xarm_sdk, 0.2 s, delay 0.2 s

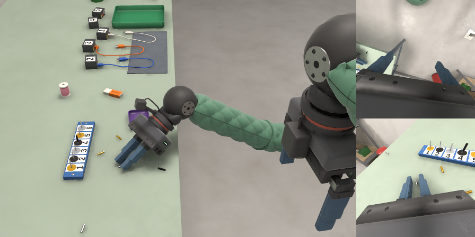R 889 -237 15, 77 40 -50, 46 -89 0, 18. L 630 119 284, 0 0 -100, 0 100 0, 110. Camera 864 421 686, -13 -76 -64, -98 17 0
right.set_servo_cartesian([889.3, -237.2, 14.7, -179.9, -60.1, 27.3])
right.set_gripper_position(141)
left.set_servo_cartesian([630.0, 118.8, 284.1, 180.0, -0.1, -180.0])
left.set_gripper_position(850)

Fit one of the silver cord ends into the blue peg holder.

right.set_servo_cartesian([889.1, -237.1, 14.1, -179.9, -60.0, 27.2])
right.set_gripper_position(1)
left.set_servo_cartesian([630.2, 119.1, 284.2, 180.0, -0.1, -180.0])
